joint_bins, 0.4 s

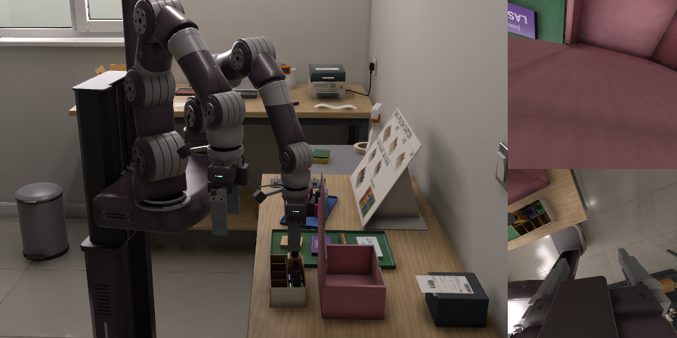R joints 41 -10 19 121 0 50 -41, 258 -360 290, 0 0 -100, 0 -100 0, 94. L joints -44 33 22 92 1 33 55, 357 -100 114, -1 0 -100, 20 -98 0, 16. Torso joints 770. Base. Camera 558 -1494 821, -20 92 -34, 98 21 -1

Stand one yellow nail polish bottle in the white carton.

128 128 128 128 128 128 128 255 130 139 135 125 136 109 117 0 128 128 128 128
